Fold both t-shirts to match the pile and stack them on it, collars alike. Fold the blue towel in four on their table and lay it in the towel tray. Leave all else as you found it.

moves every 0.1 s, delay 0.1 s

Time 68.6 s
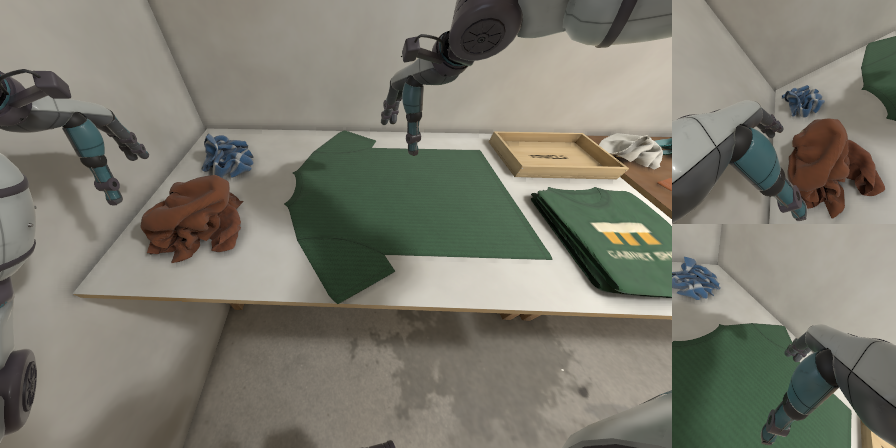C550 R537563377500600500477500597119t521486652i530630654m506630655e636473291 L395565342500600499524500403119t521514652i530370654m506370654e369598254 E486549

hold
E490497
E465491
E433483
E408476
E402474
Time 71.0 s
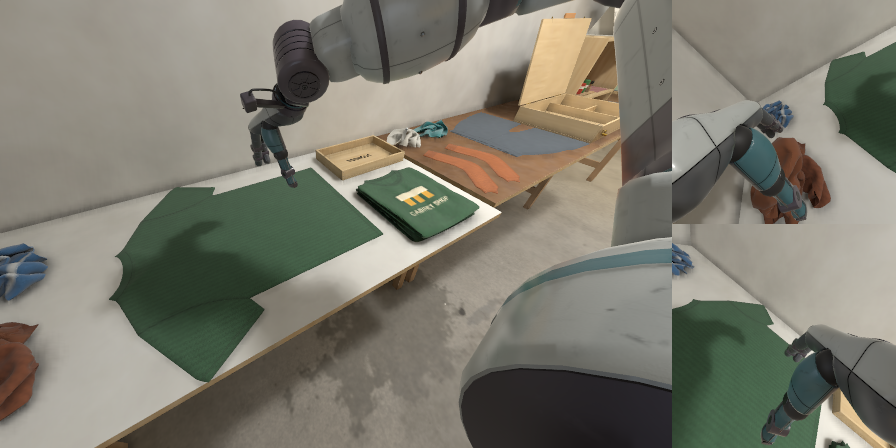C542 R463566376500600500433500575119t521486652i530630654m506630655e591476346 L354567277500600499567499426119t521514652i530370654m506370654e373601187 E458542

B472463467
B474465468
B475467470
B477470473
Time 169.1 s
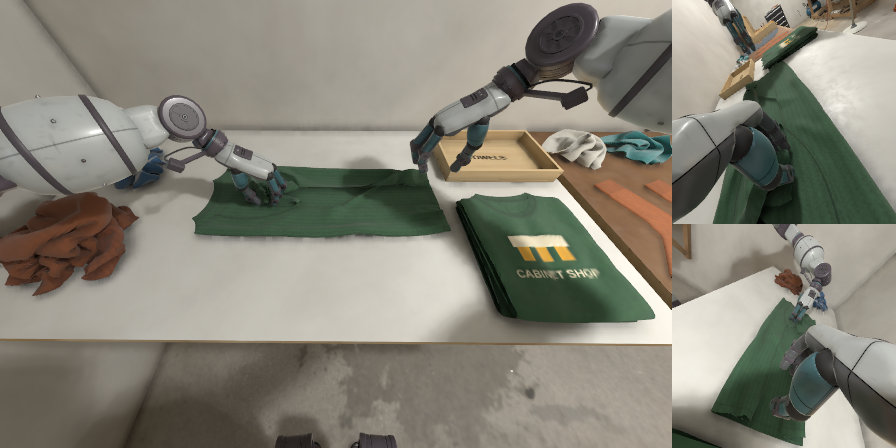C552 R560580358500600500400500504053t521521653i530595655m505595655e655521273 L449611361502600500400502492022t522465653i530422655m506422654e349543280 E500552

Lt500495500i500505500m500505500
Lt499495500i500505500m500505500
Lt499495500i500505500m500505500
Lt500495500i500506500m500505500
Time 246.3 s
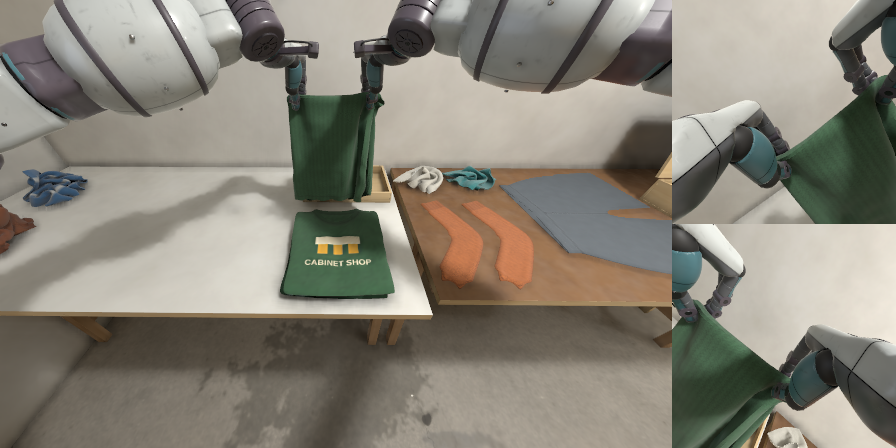C540 R523532421500591542479459589003t526540654i530565656m503561655e619503302 L473532421500591542489542410004t517460653i529438655m510434657e379519307 E500540

R501516489e507506497 L500515489
R501517487501500500500e509508496 L500516486
R500517484e510508495 L500516484501500499500
R500515482502500500500e511508494 L500515482
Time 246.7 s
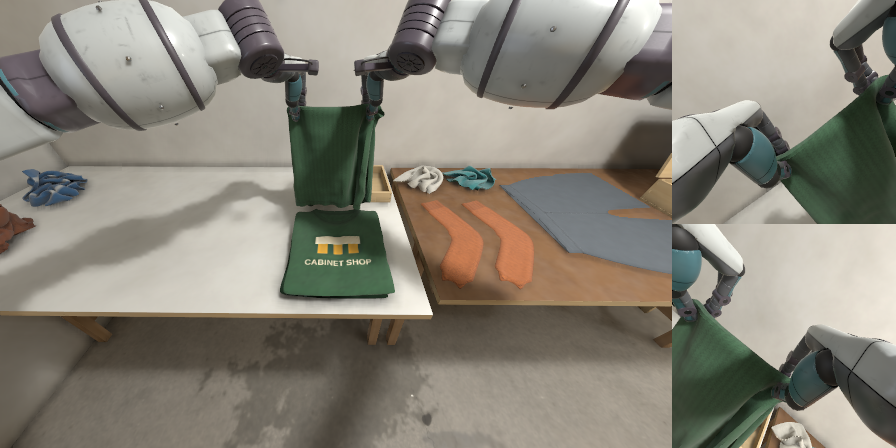C540 R523539415500590543479458588003t526540654i530565656m503561655e622506301 L473538416501590543489543410004t517460653i529438655m510434657e376522304 E500540

R500513481e510506494 L499514481502500500500
R501513481502501500500e510507494 L499513480
R500513481502500500500e510507494 L500514480502500500500
R500515481502500500500e510508494 L499515482502500500500
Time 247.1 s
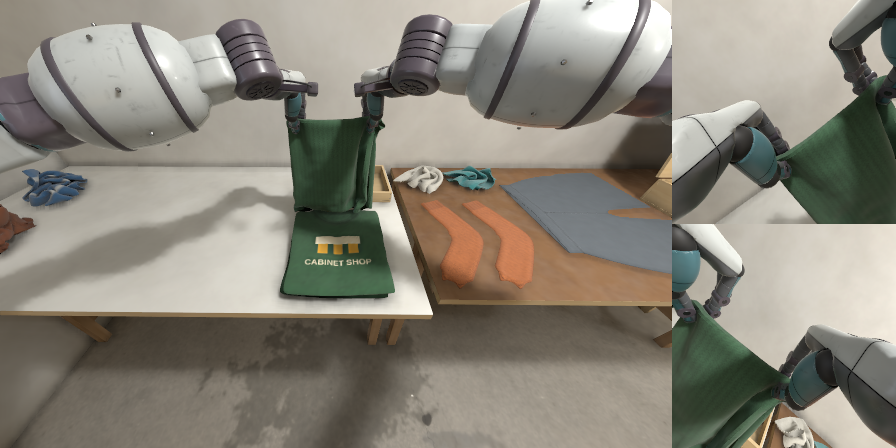C540 R522544407500589546480455587002t526540654i530564655m503560655e627509298 L473544408500589546489546412004t517460653i529438655m510434657e371525301 E500540

R501515482502500500500 L500515482503500500500
R500516482503500500500t500538484 L500515482503500500500
R500514482504500500500 L500515482503500500500
R500515481503500500500 L500515481503500500500
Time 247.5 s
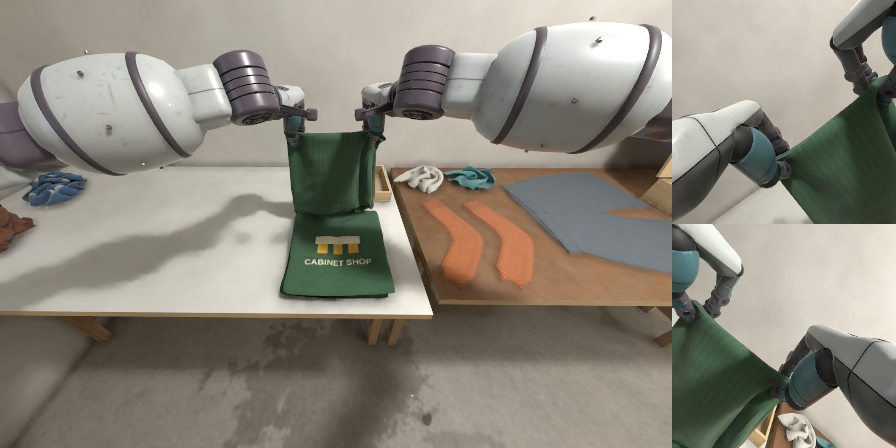C540 R523549401500587549480452585002t526540654i530564655m503560655e630512296 L473549401501587549489549414004t517460653i529438655m510434657e368528299 E500540

R500516481503500500500e506507495 L500514481503500500500e491507492
R500515482503500499500e507507495 L499515482503500500500e493508493
R500515483503500499500e507510496 L500515482503500500500e494508494
R500516483503500500500e507511497 L500517482503500500500e494510494
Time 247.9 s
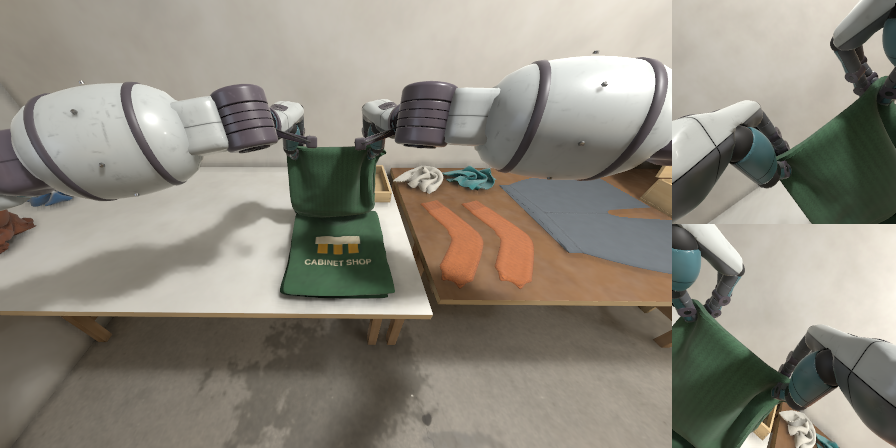C540 R523556392500584554479447582002t526540654i530564655m503560655e634518294 L473556393500584554489554416004t517460653i529438655m510434657e364534295 E500540

R500517483503500500500 L499517483503500500500e493511493
R501516483503500500500 L499516483503500500500e493511493
R500517483503500500500 L500516482504500500500e495512494
R500516483504500500500 L500516483504500500500e493512493
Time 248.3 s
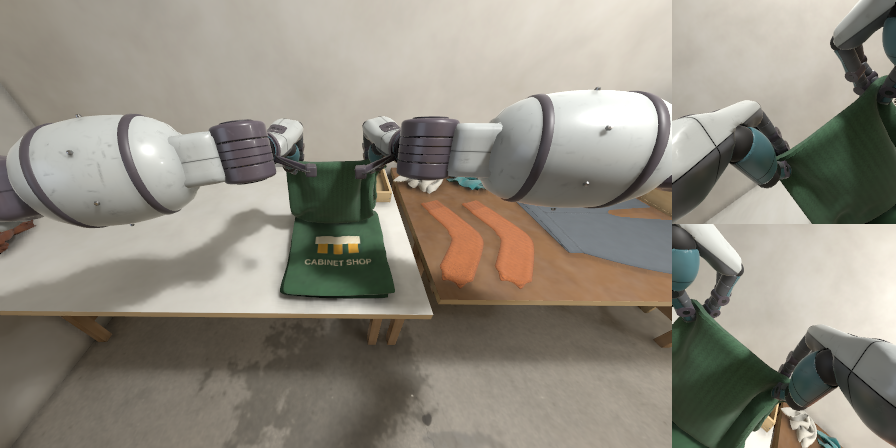C540 R522562385500582558479443580002t526540654i530564655m503560655e637522292 L473562386500581558489558419004t517460653i529438655m510434657e361538293 E500540

R500517483504500500500 L500517483503500500500e495512494
R500517484503500500500 L500517484503500500500e495512494
R500515486503501500500 L500515485503500500500e497511495
R500514487 L499514487503500500500e497509495
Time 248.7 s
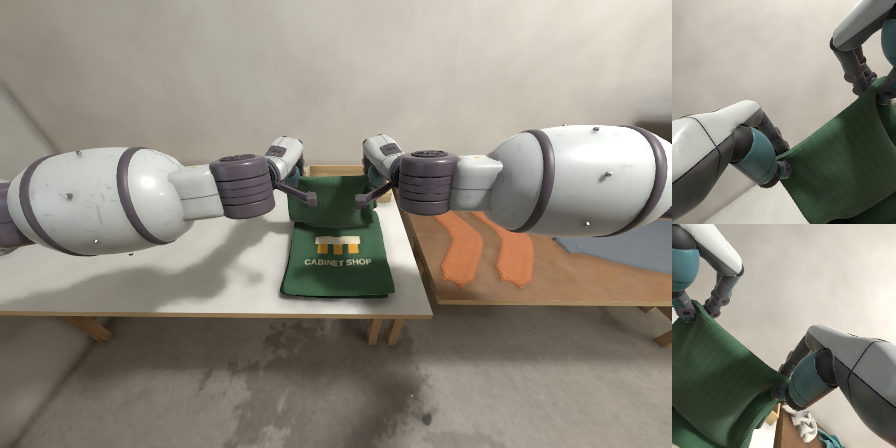C540 R522568380500579561480440577002t526540654i530564655m503560655e638526291 L473568380500579562489561422004t517460653i529438655m510434657e359542291 E500540

R500511489502500500500 L499511490502500500500
R500508492 L500508492502500500500
R500506495501500500500 L500506495
R500504497501500499500 L500504497
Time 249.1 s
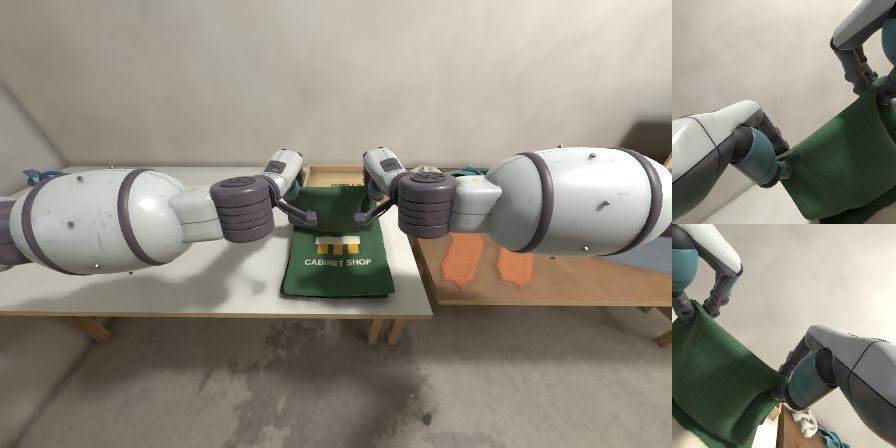C540 R522572376500577564480438576002t526540654i530564655m503560655e639530290 L473573376501577564489564424004t517460653i529438655m510434657e358545289 E500540

hold
hold
hold
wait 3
R501501498 L500501498
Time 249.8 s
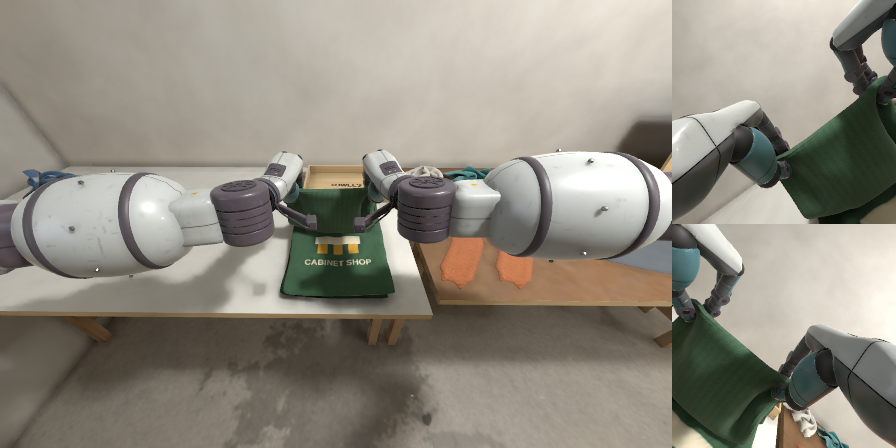C540 R522573375501577564479437575002t526540654i530564655m503560655e639531290 L473573376500577564489564424004t517460653i529438655m510434657e358546289 E500540

R501502496 L500502496501500500500
R501504493501500500500 L500504492502500500500
R500506489502500500500 L500506489502500500500
R500509485503500500500 L500508485503500499500
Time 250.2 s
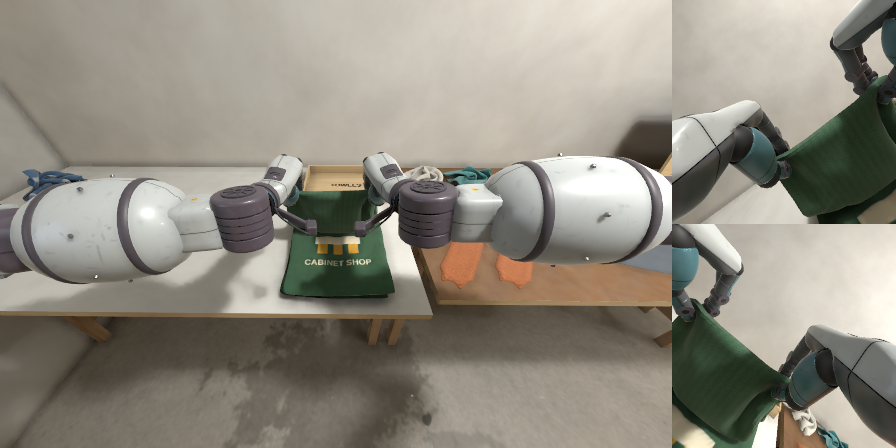C540 R523575372501576565479436574002t526540654i530564655m503560655e640533290 L473575373500576565489565425004t517460653i529438655m510434657e357548288 E500540

R501510483504500500500e503509497 L500510482503500499500e497508495
R501512481504500500500e503510497 L500512480504500500500e497509495
R501513480504500500500e503512497 L501513480504500500500e498510495
R501514481503500500500e502512497 L501514481504500500500
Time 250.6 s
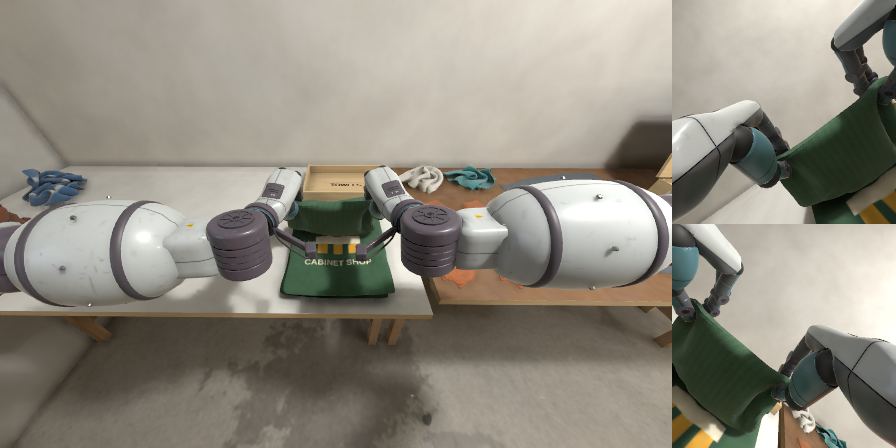C540 R523579365500572569479432571002t526540654i530564655m503560655e641537288 L473579365501572569489569428004t517460653i529438655m510434657e356552286 E500540

R501514481503500500500e501514497 L500514481503500500500
R500515481504500500500e501515498 L500515481503500500500
R500516481504500500500e501515498 L500515482504500500500
R500516482504500500500e499515499 L500516482505500500500
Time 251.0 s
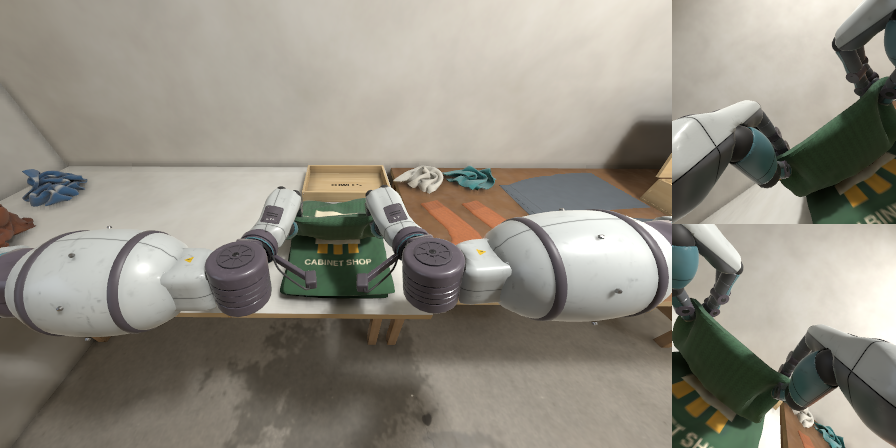C540 R523585357500569573479429567002t526540654i530564655m503560655e642543287 L473585357501569573489572432004t517460653i529438655m510434657e355557284 E500540

R501516483504501500500e499516499 L500517482505500500500
R501517483505500500500e499517498 L500517483504500500500
R500518483505500500500 L500517483504500500500
R500518483504500500500 L500518483504500500500
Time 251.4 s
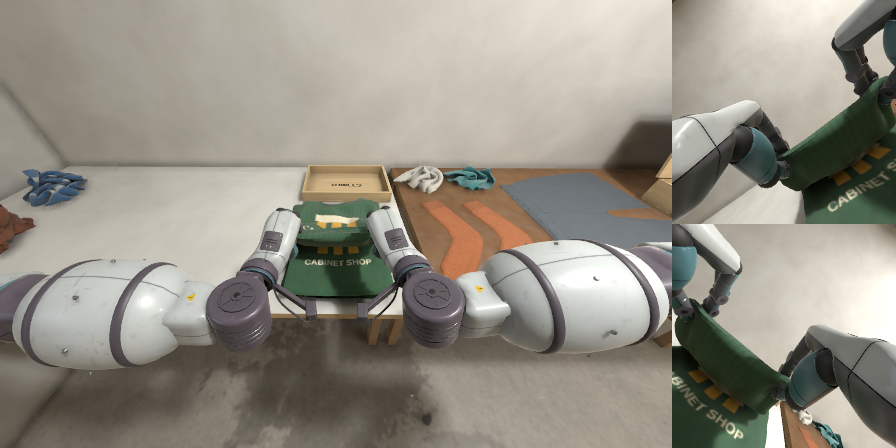C540 R523591351500564576479425563002t526540654i530564655m503560655e642548287 L473590351501565576489576436004t517460653i529438655m510434657e355562282 E500540

R500517484504500500500 L500518483505500500500
R501518484504500500500e497517499 L500518484505500500500e502515495
R500519484505500500500e496517500 L500518484505500500500e502514496
R500518485505500500500e495517500 L500517485505500500500e502514495
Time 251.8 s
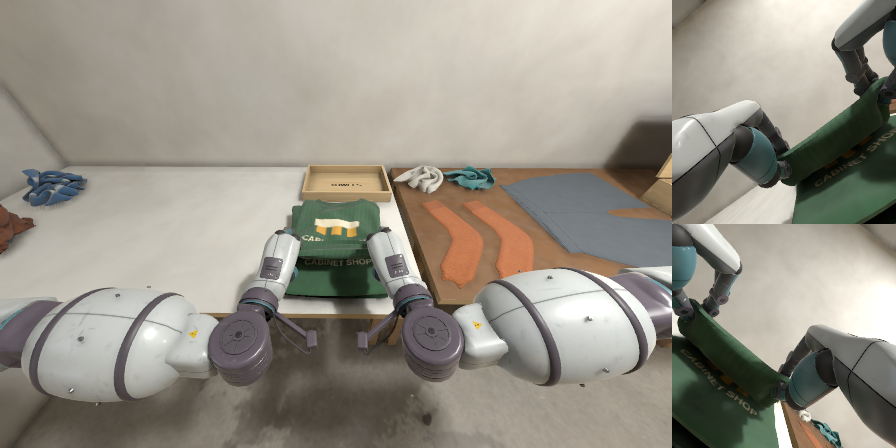C540 R523598343500559581480421558002t526540654i530564655m503560655e641557286 L473598344501559581489581442004t517460653i529438655m510434657e356570279 E500540

R500517486505501499500e496517499 L500517486504500500500e502515494
R500514488504501500500e496515499 L500515488504500500500e502513495
R500512490503500500500e497512499 L500512490503500500500e502511496
R500509494502500500500e498508499 L500509493502500500500e500507498
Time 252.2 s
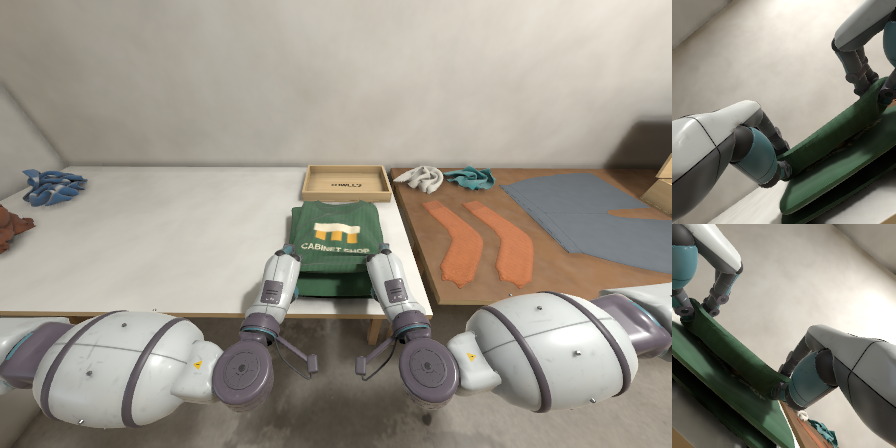C540 R523604338500554584480418553002t526540654i530564655m503560655e639563285 L473604339501554584489584446004t517460653i529438655m510434657e357575277 E500540

R500505497 L500505496502500500500
R500503498
hold
L500500500
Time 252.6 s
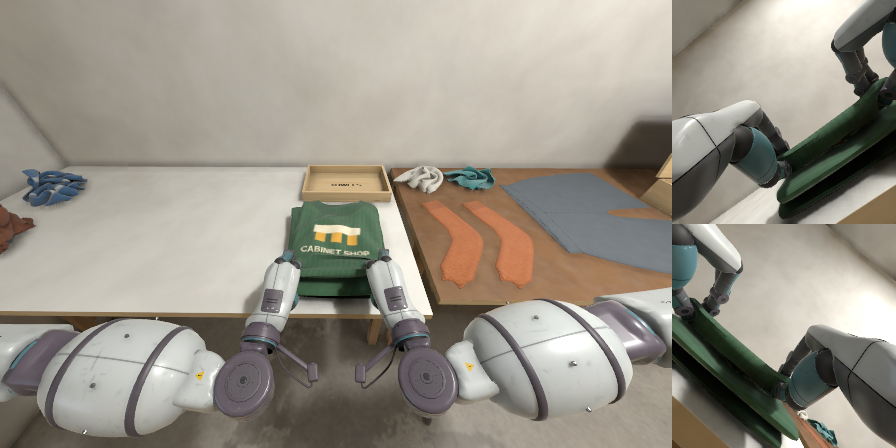C540 R523606337501553585480417552002t526540654i530564655m503560655e639564285 L473606338500553585489584448004t517460653i529438655m510434657e357576277 E500540

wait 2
R501500499 L499500498499500500500
R501500497499500500500 L499500497498500500500
R500500495498500500500 L500500495497500500500
R500500494497500500500 L500500494497500500500
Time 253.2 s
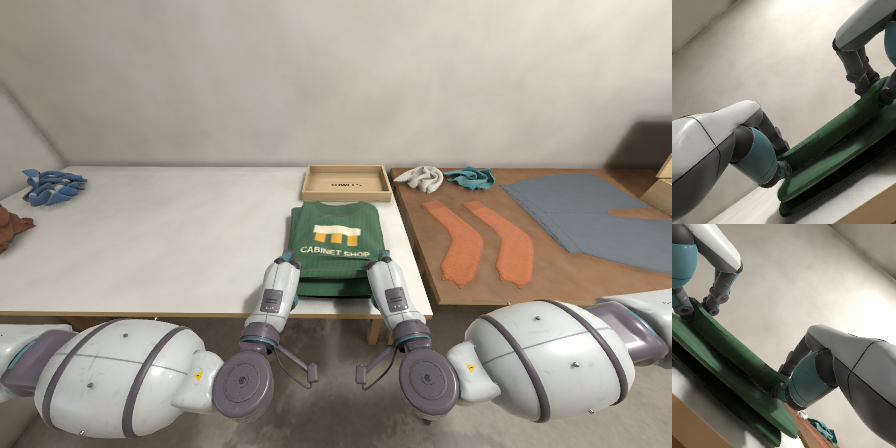C540 R523606336501555584480418554002t526540654i530564655m503560655e639565285 L473606337500555584489583445004t517460653i529438655m510434657e357576276 E500540

R500500494496500500500 L500500493497500500500
R500500494496500500500 L499500493497500500500
R500499494496500500500 L500500493496500500500
R500500494496500500500 L500500494496501500500
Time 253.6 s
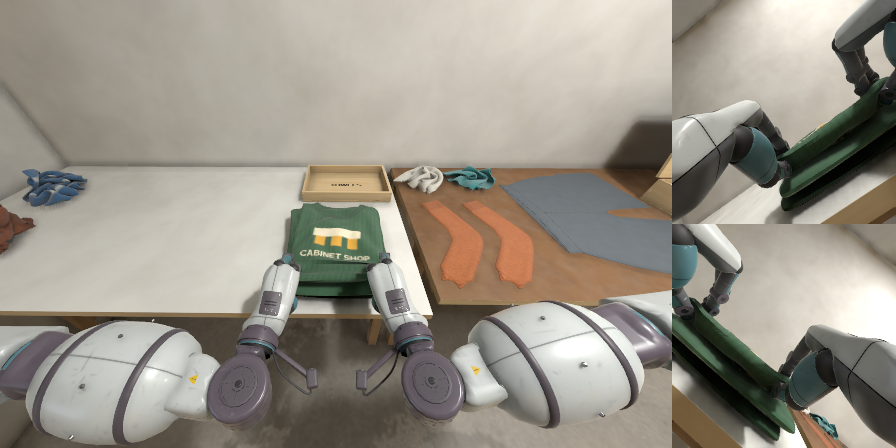C540 R523606334501559581480421558002t526540654i530564655m503560655e640564284 L473606334500559581490580441004t517460653i529438655m510434657e356576276 E500540

R500500495 L500500495
R500501497498500500500e500497501 L499501497498500500500
Re500497502
hold
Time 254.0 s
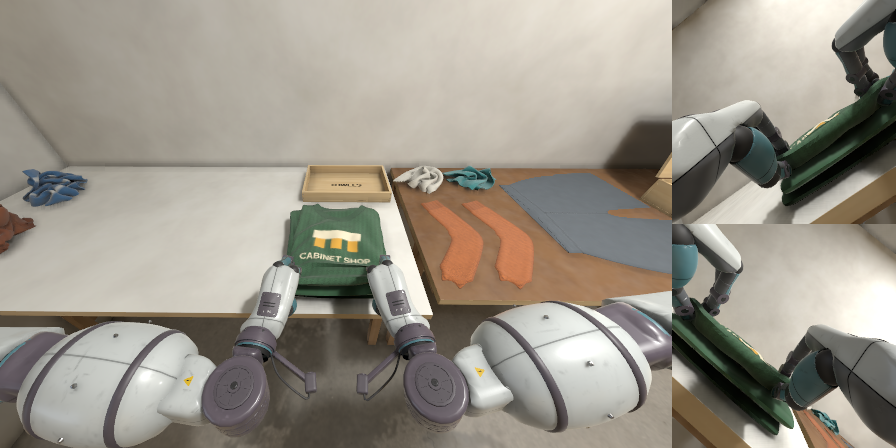C540 R523606332500561579480423560002t526540654i530564655m503560655e640563285 L473606333501562579489578439004t517460653i529438655m510434657e356576276 E500540

hold
hold
Rt500537485 L500499500t508463486
R500499501t499530489i499481491m503495495 L500499501t507471490i499516492m497512492
R500498502t497510496i500501498m502511500 L500498501t505490497i500495499m497496497
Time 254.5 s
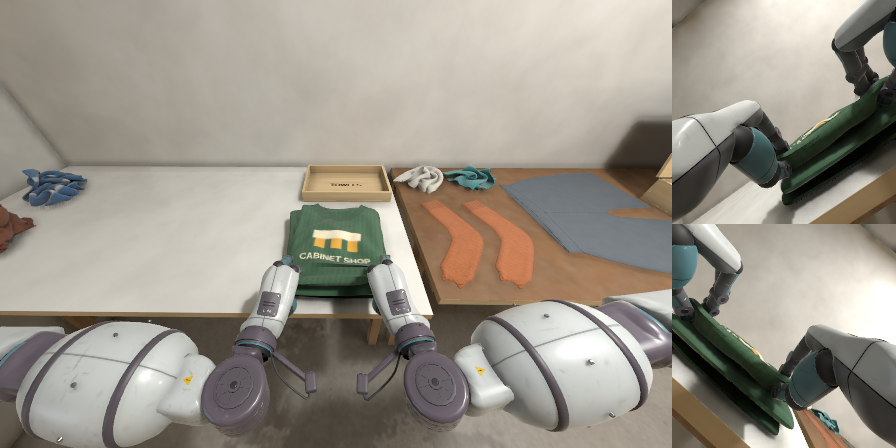C540 R523606332500562579480423560002t526540654i530564655m503560654e640563285 L473606333500562579489578439004t517460653i529438655m510434657e356576276 E500540

R500498502t496492499i499518500m501521500 L500498502t505508500i501479500m498489496
R499498502t495488500i498521500m501523501 L500497502t505512501i503479501m499482499e501496503
R499497502t496485500i498520498m501520499 L500497502t503515501i502479499m499481499e501496503
R499497502t498492501i499510499m501509500 L501497502i501491499m499488500e501497502
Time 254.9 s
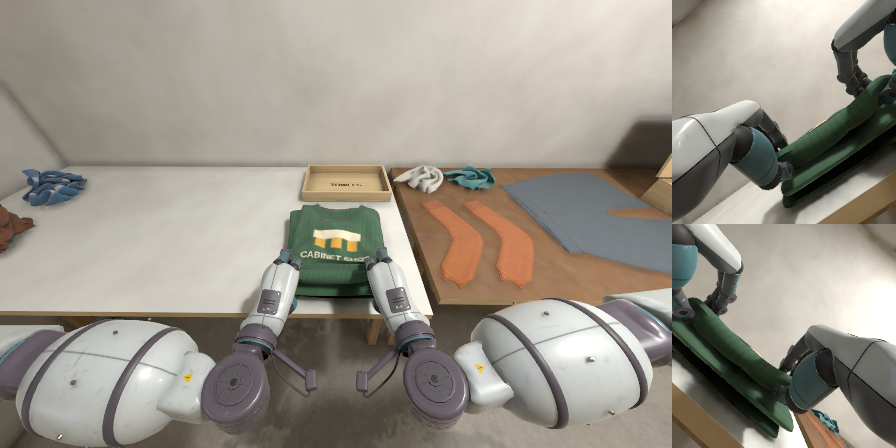C540 R523605333501562579480423560024t522535653i530579655m505579655e640563285 L473605333500562579489578439022t521464653i529421655m507423654e356575276 E500540

R499497502i500502499m500501499 L501499502t501507500i500498499m500497500
R499498502t500499500m500498500 L501499502t500506500
R500498502t501501500 L500498502i500502501
R500498502t501502500 L500497503t500504501
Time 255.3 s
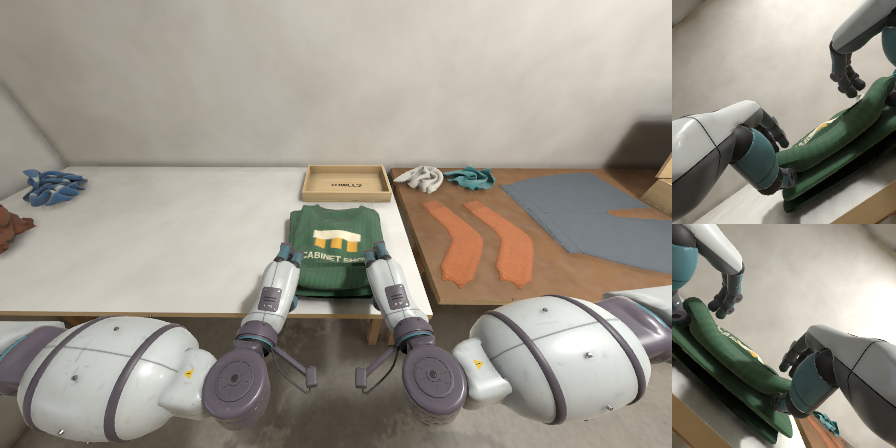C540 R522604334500562579480423560040t521527653i530588654m506587654e639562285 L474604334501562579489578439039t522472653i530413654m506413654e356574277 E500540

R499497502 Lt500502501
L500498502t500500501
R500498501
Lt500498500
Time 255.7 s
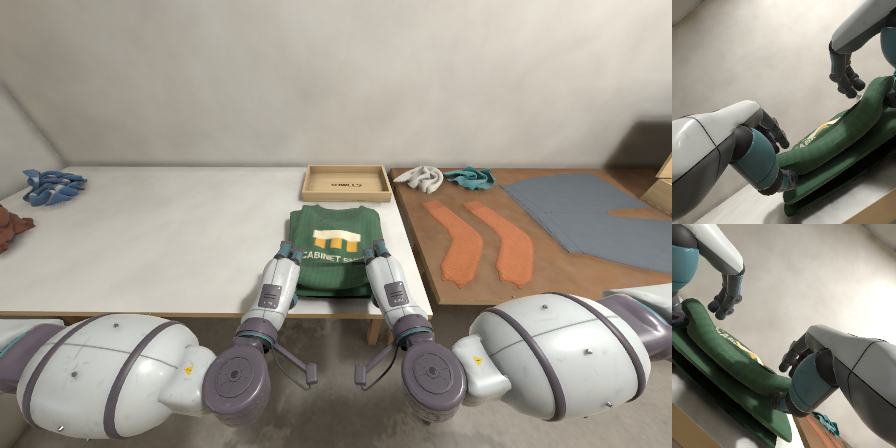C540 R522604335500562579480423560038t521529653i530587654m506587654e639562286 L474604335501562579489578439041t522475653i530414655m506413654e356574277 E500540

L501500500t500497500
hold
Lt500498500
hold
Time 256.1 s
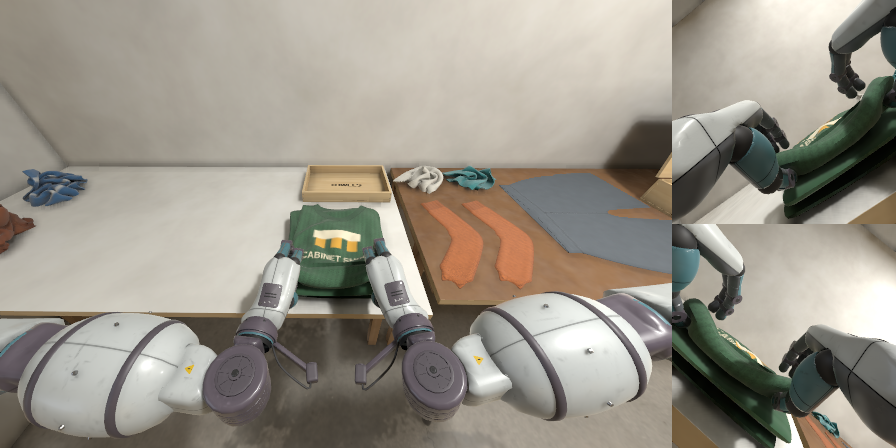C540 R522603335500562579480423560038t521529653i530587654m506587654e640562285 L474603335501562579489578439038t522472654i530414655m506413654e356574277 E500540

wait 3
B498500500
B488500500
B472500500
B458500500
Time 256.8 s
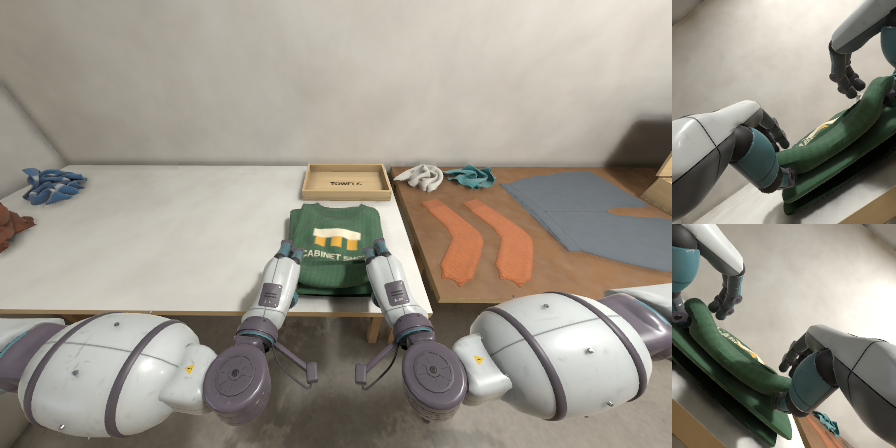C541 R522604334501562578480423561038t521529653i530587654m506587654e639561283 L474604334501562578489578438037t522470654i530414655m506413654e356574275 E500540

B452500500
B456500500
B470500500
hold
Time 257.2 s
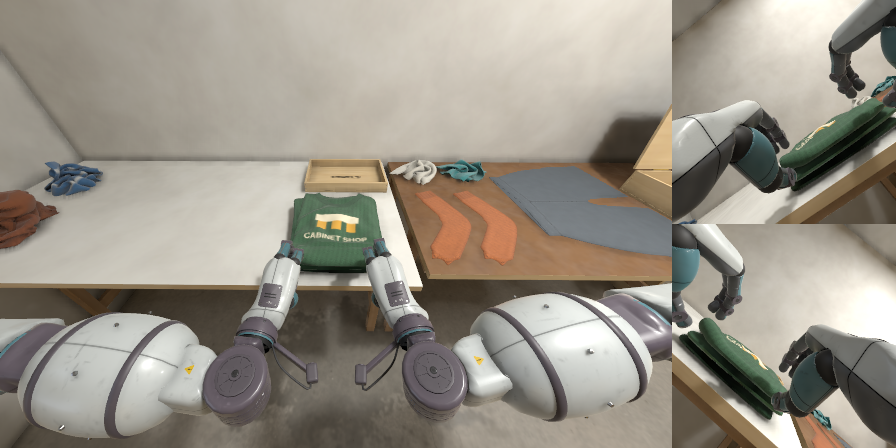C540 R522603335500561579480423560038t521529653i530587654m506587654e640562289 L474603335501561579489579439038t522471654i530414655m506413654e356574281 E500540

hold
hold
hold
hold
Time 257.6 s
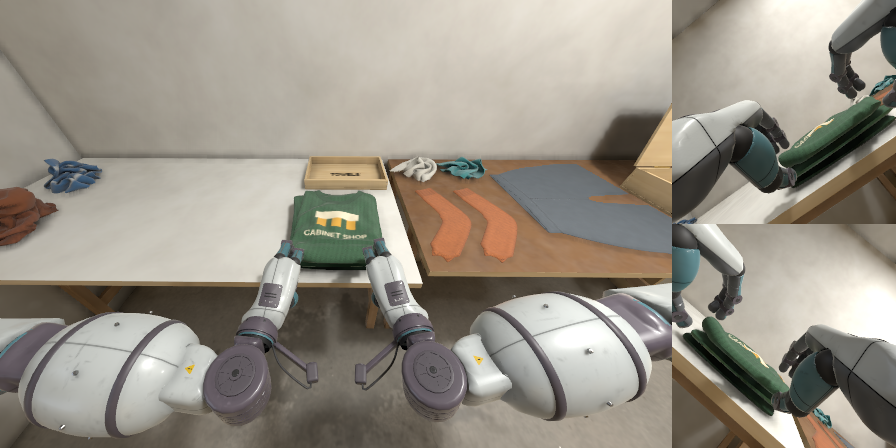C540 R522603334500562579480423561038t521529653i530587654m506587654e639562285 L474604335501562579489578439038t522471654i530414655m506413654e356574276 E500540

hold
hold
hold
hold
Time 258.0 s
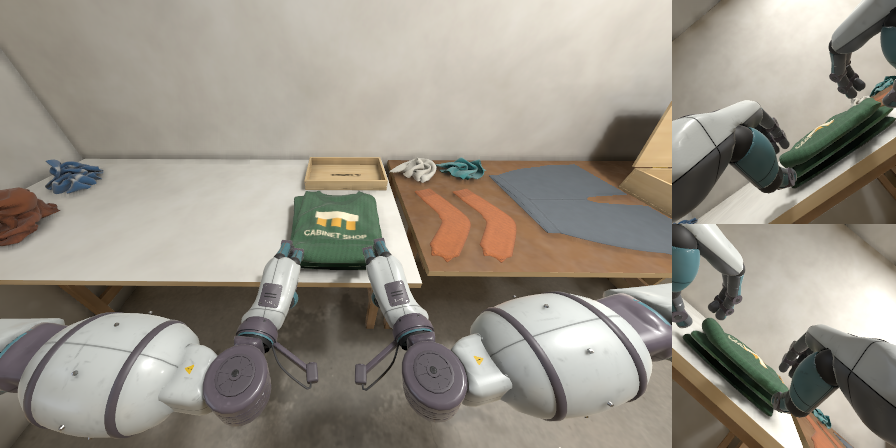C540 R522603335500562579480423560038t521529653i530587654m506587654e640562285 L474603335501562579489578439038t522471654i530414655m506413654e356574277 E500540

hold
hold
hold
B501502500
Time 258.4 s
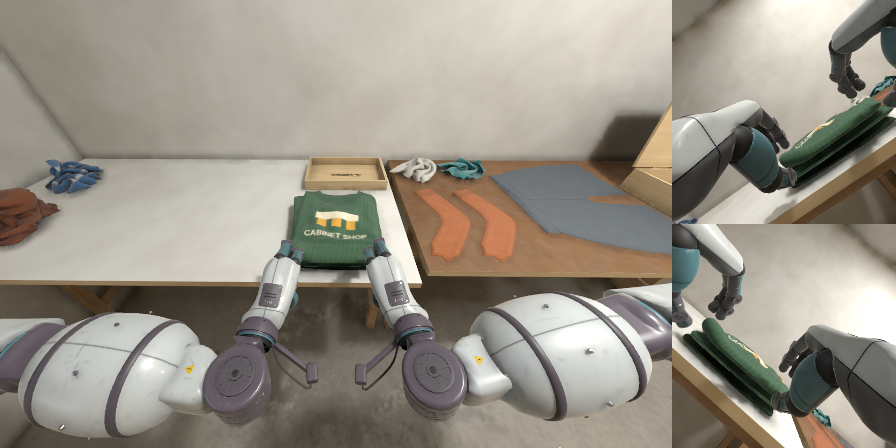C540 R522603335500562579480423560038t521529653i530587654m506587654e640562286 L474603335501562579489578439038t522471654i530414655m506413654e356574277 E500540

B501505500
B501508500
B501510500
B501513500
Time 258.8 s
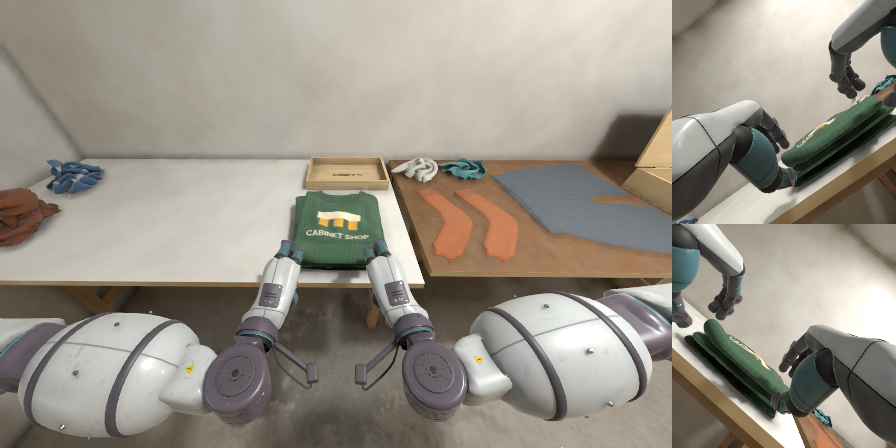C540 R522603335500562579480423560038t521529653i530587654m506587654e640562285 L474603335501562579489578439038t522471654i530414655m506413654e357574277 E500540

B501515500
B502517500
B502519500
B502521500
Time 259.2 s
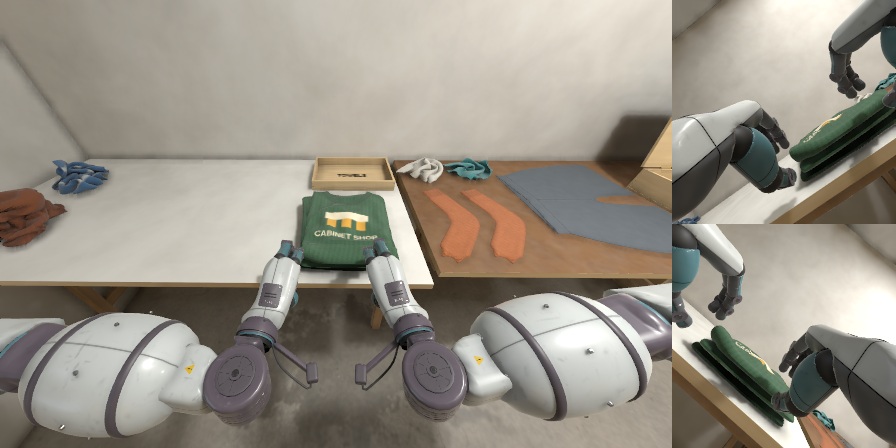C540 R522603335500562579480423560038t521529653i530587654m506587654e640562285 L474603335501562579489578439038t522471654i530414655m506413654e357574277 E500540

B502523500
B503525500
B503528500
B503530500
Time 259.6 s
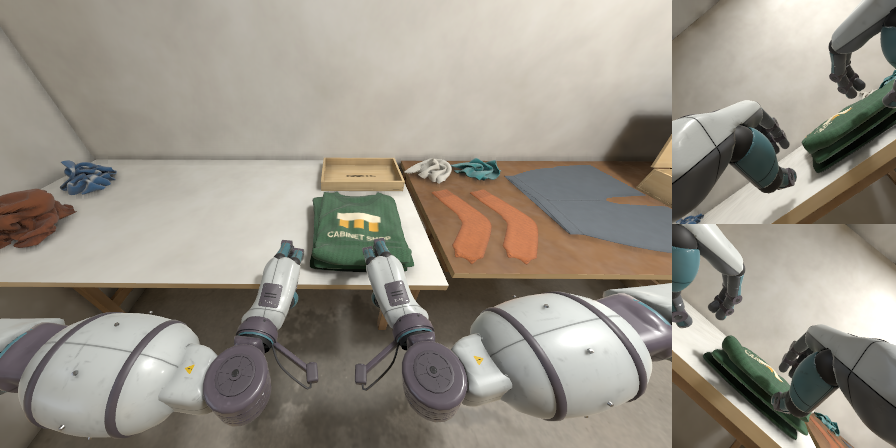C540 R522603335500562579480423560038t521529653i530587654m506587654e639562285 L474603335501562579489578439038t522471654i530414655m506413654e356574277 E500540

B504531500
B504532500
B504534500
B504536500
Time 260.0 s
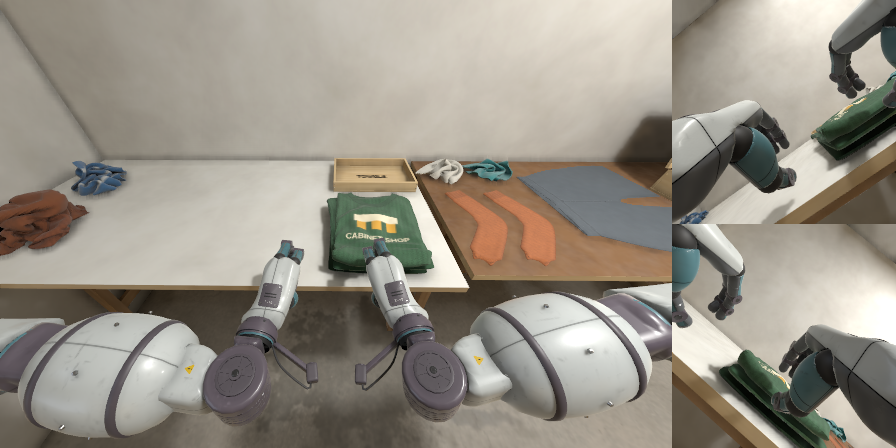C540 R522603335500562579480423560038t521529653i530587654m506587654e639562285 L474603335501562579489578439038t522471654i530414655m506413654e356574277 E500540

B504537500
B504538500
B504539500
B504540500
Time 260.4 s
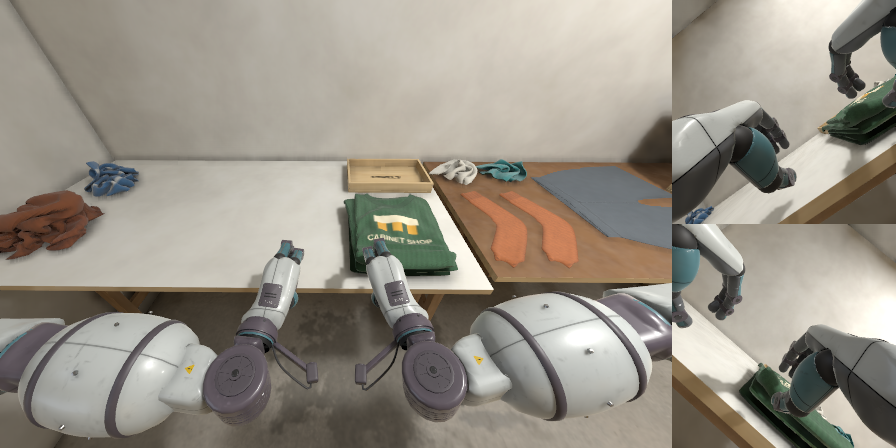C540 R522603335500562579480423560038t521529653i530587654m506587654e639562285 L474603335501562579489578439038t522471654i530414655m506413654e356574277 E500540

B504541500
B504541500
B505542500
B505542500
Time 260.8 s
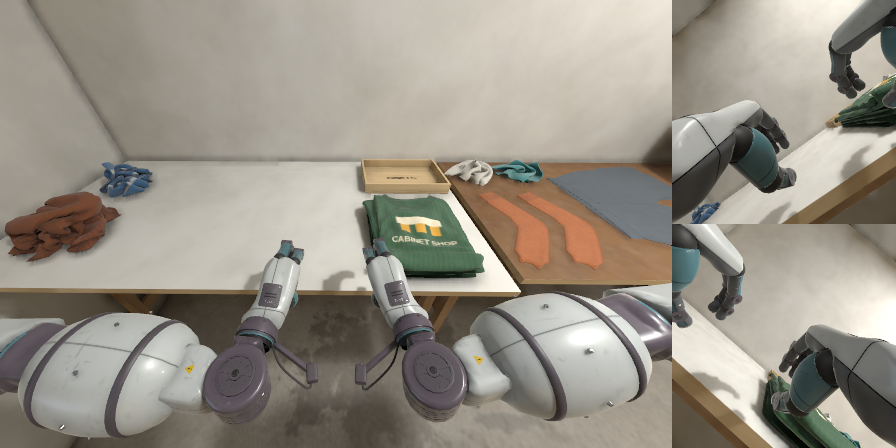C540 R522603335500562579480423560038t521529653i530587654m506587654e640562286 L474603335501562579489578439038t522471654i530414655m506413654e356574277 E500540

B505543500
B504543500
B504543500
B504542500
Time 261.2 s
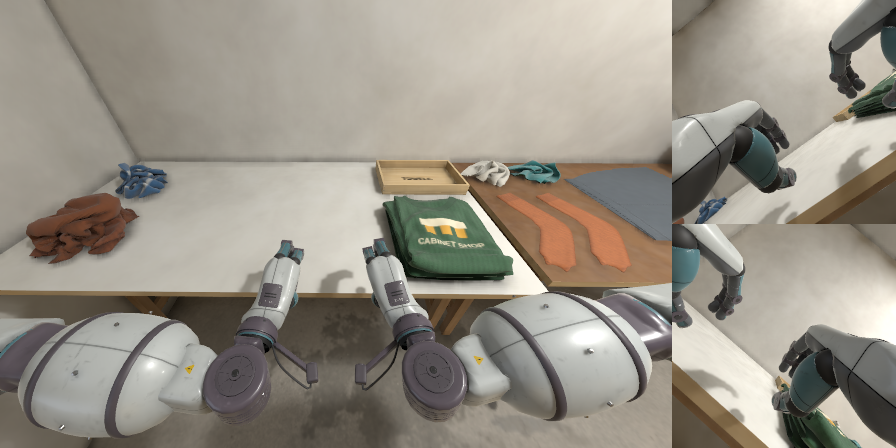C540 R522603335501562579480423560038t521529653i530587654m506587654e640562285 L474603335501562579489578439038t522471654i530414655m506413654e356574277 E500540

B505542500
B505542500
B505541500
B504540500
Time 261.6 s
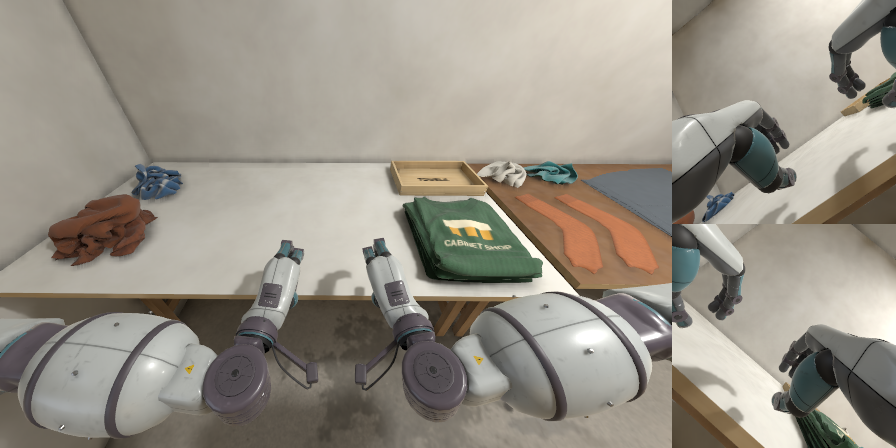C540 R522603335501562579480423560038t521529653i530587654m506587654e640562285 L474603335501562579489578439038t522471654i530414655m506413654e356574277 E500540

B504539500
B504539500
B504538500
B504536500
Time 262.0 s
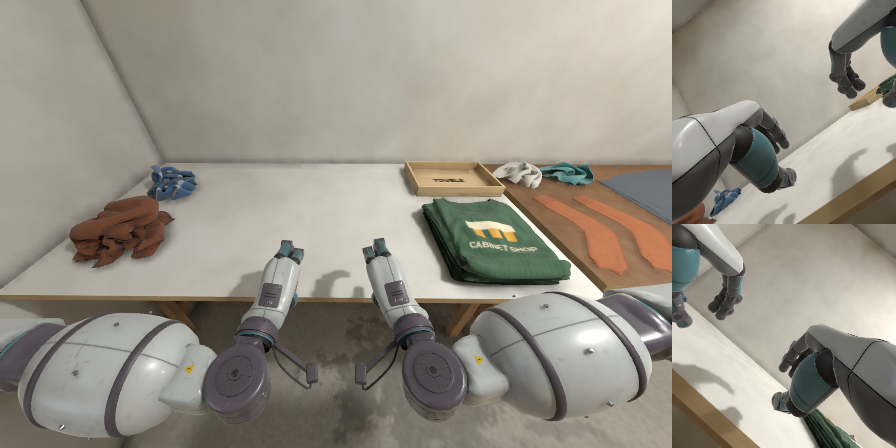C540 R522603335501562579480423560038t521529653i530587654m506587654e639562285 L474603335501562579489578439038t522471654i530414655m506413654e356574277 E500540

B504535500
B504533500
B503532499
B503530500
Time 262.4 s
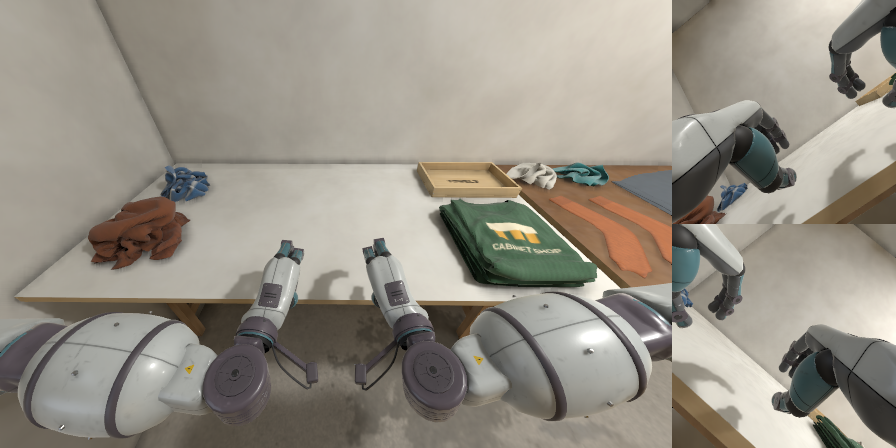C540 R522603335501562579480423560038t521529653i530587654m506587654e640562285 L474603335501562579489578439038t522471654i530414655m506413654e356574277 E500540

B503528500
B503526500
B503524500
B502522500
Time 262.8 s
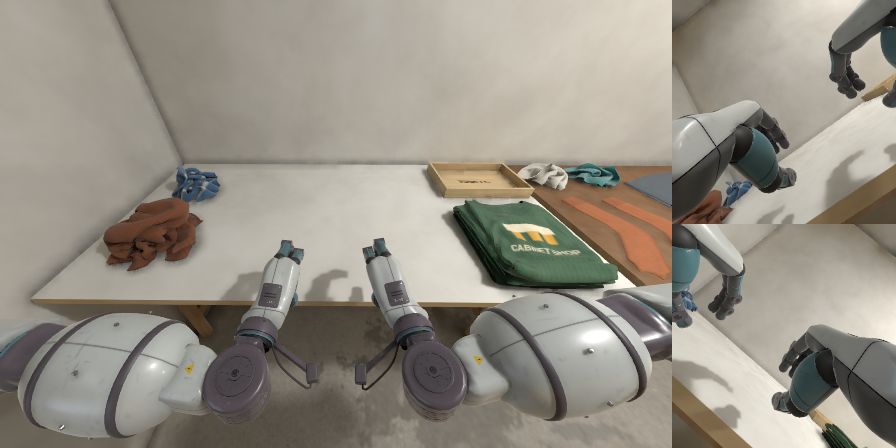C540 R522603335501562579480423560038t521529653i530587654m506587654e640562285 L474603335501562579489578439038t522471654i530414655m506413654e356574277 E500540

B502520500
B502518500
B502516500
B501513500
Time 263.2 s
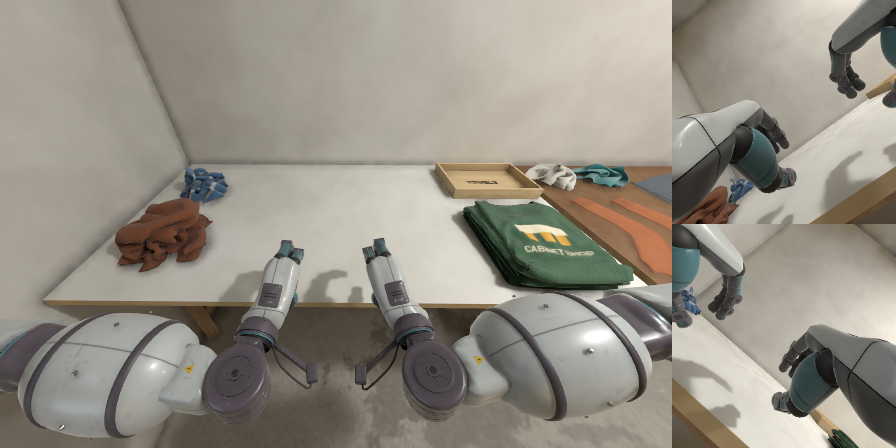C540 R522603335501562579480423560038t521529653i530587654m506587654e640562285 L474603335501562579489578439038t522471654i530414655m506413654e357574277 E500540

B501511500
B501508500
B501506500
B501504500
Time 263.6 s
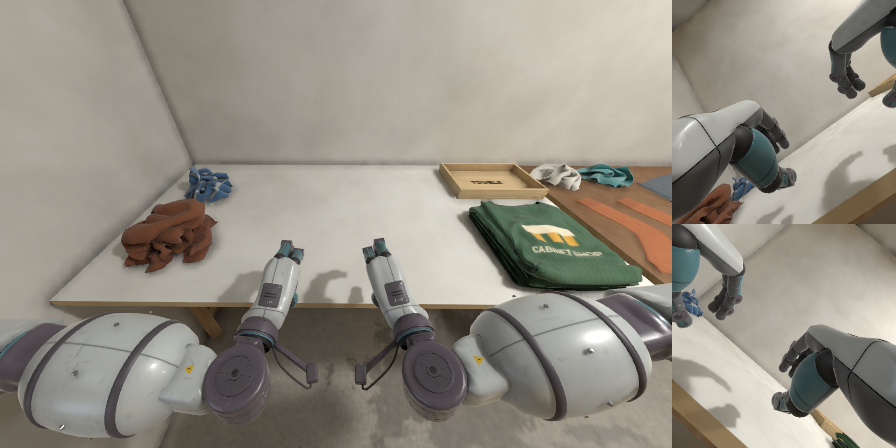C540 R522603335501562579480423560038t521529653i530587654m506587654e640562285 L474603335501562579489578439038t522471654i530414655m506413654e356574277 E500540

hold
hold
hold
E504500
